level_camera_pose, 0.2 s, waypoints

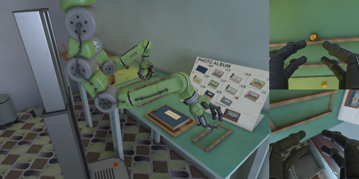R 323 500 627, 65 76 -8, 67 -52 54, 30, tips 18 -23 147, 18 22 146, -18 22 146, -18 -23 146. L 55 543 1250, -3 100 8, -87 1 -50, 30, tips 18 23 146, 18 -23 146, -18 -23 146, -18 23 147. Base. Camera 611, -2 46 89, 100 5 0
R581625407565576492567448554030t500500500i500500500m500500500r500500500 L514636562497600508413501450030t500500500i500500500m500500500r500500500 B500500500

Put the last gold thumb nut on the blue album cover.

R582625403567574492565446553030 L513636564495600508419500442031t500499500
